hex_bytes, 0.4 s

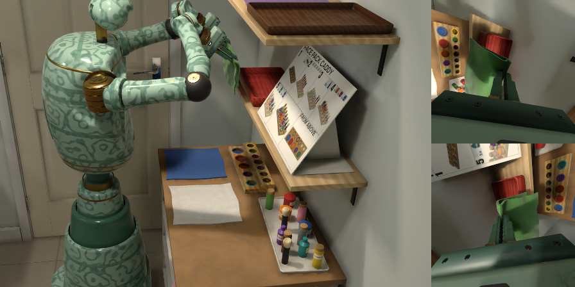R 84 588 1723, 81 58 14, -57 82 -8, 4. L 63 582 1893, 81 57 14, 57 -82 8, 6. Base. Camera 1896, 2 48 88, 100 -4 0

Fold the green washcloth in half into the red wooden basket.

8106109848A17F97F7FC17E89E497E77880280FEE3800800800
